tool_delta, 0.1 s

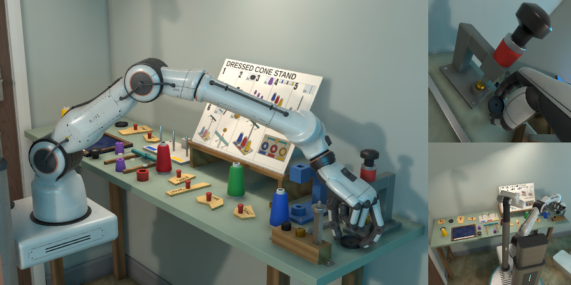R 341 666 1368, -1 100 0, 85 1 -53, 49, tips 22 31 177, 34 101 178, 9 102 178, -14 58 84, -31 58 76. Base. Camera 1490, 0 30 96, 100 0 0

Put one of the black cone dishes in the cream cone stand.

R496490474499495498485t501509499i500496499m500495499r500501496l500501497
